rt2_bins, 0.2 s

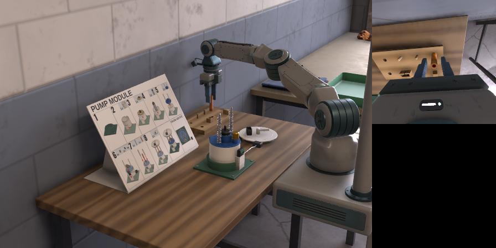R 701 -307 76, -1 0 -100, 0 -100 0, 36. Base. Camera -380 1515 808, 51 -77 -37, -83 -55 -1

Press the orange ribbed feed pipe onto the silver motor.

0 128 128 128 128 128 128 172 128 128 128
